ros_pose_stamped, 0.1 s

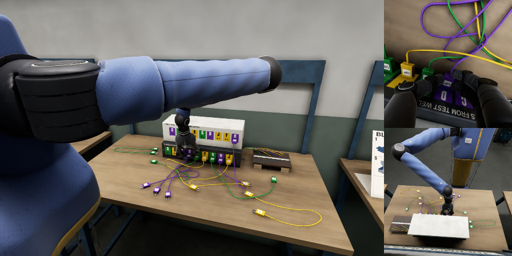R 797 -224 50, 30 0 -96, -22 97 -7, 14, tips 0 -20 175, 15 15 176, -15 18 177. Base. Camera -222 -562 667, 88 27 -38, 29 -96 -2
pose: {position: {x: 0.7974, y: -0.2242, z: 0.0497}, orientation: {x: -0.117, y: 0.982, z: -0.020, w: 0.148}}
gripper: {position: 0.0143}
thumb: {thumb_x: 0.0000, thumb_y: -0.0199, thumb_z: 0.1747}
index: {index_x: 0.0152, index_y: 0.0154, index_z: 0.1759}
middle: {middle_x: -0.0152, middle_y: 0.0184, middle_z: 0.1769}
base: {forward: 0.0000, left: 0.0000, turn_left: 0.000}

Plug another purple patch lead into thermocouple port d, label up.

pose: {position: {x: 0.7982, y: -0.2280, z: 0.0510}, orientation: {x: -0.145, y: 0.977, z: -0.014, w: 0.156}}
gripper: {position: 0.0000}
thumb: {thumb_x: 0.0000, thumb_y: 0.0065, thumb_z: 0.1613}
index: {index_x: 0.0152, index_y: -0.0033, index_z: 0.1685}
middle: {middle_x: -0.0152, middle_y: -0.0040, middle_z: 0.1672}
